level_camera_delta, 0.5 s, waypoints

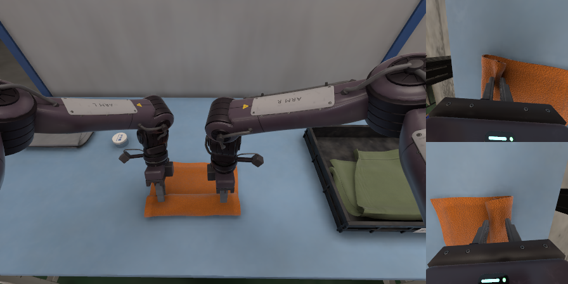R 31 581 302, 1 99 -14, 4 -14 -99, 36. L -161 610 305, 3 89 -45, -4 45 89, 12. Base. Head 0 49. Camera 647, 0 76 66, 100 0 0

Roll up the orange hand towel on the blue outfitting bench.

R502505474526500501503 L500500500500500500498 B500500500
